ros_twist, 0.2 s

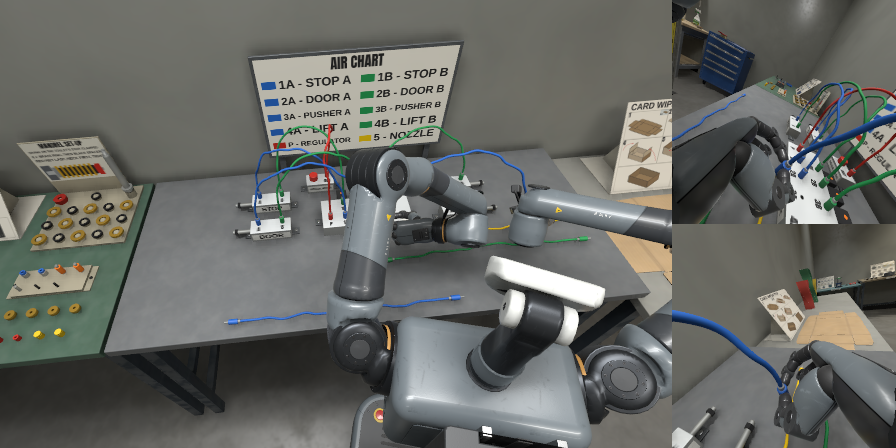R 579 -184 111, 71 21 -67, 32 -95 4, 1, tips 16 34 107, 25 57 109, 6 45 63, -14 43 56. L 484 175 112, 71 56 -43, 63 -78 2, 1, tips 17 -33 107, 25 -57 109, 6 -46 63, -14 -43 57. Base. Camera -162 186 854, 62 13 -77, 18 -98 -3

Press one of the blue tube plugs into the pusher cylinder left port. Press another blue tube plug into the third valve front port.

right_twist: {linear: {x: 0.000, y: 0.000, z: 0.000}, angular: {x: 0.00, y: 0.00, z: 0.00}}
right_gripper: {position: 0.000}
right_thumb: {thumb_x: 0.000, thumb_y: 0.000, thumb_z: 0.000}
right_index: {index_x: 0.000, index_y: 0.000, index_z: 0.000}
right_middle: {middle_x: 0.000, middle_y: 0.000, middle_z: 0.000}
right_ring: {ring_x: 0.000, ring_y: 0.000, ring_z: 0.000}
left_twist: {linear: {x: 0.000, y: 0.000, z: 0.000}, angular: {x: 0.00, y: 0.00, z: 0.00}}
left_gripper: {position: 0.000}
left_thumb: {thumb_x: 0.000, thumb_y: 0.000, thumb_z: 0.000}
left_index: {index_x: 0.000, index_y: 0.000, index_z: 0.000}
left_middle: {middle_x: 0.000, middle_y: 0.000, middle_z: 0.000}
left_ring: {ring_x: 0.000, ring_y: 0.000, ring_z: 0.000}
cmd_vel: {linear: {x: 0.003, y: 0.000}, angular: {z: 0.00}}
